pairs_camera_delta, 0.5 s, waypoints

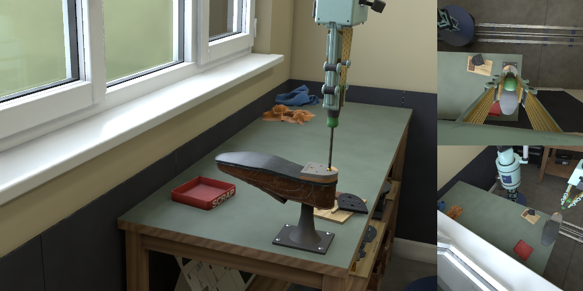R 257 -108 1279, -3 95 31, -48 26 -84, 31. Base. Camera 1429, 2 -95 -31

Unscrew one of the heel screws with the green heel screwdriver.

position x=+1 y=+2 z=+0 rotation rx=+1.2 ry=-44.5 rz=-14.2 grip=-30 | base forward=+0 left=+0 turn_left=+0.0
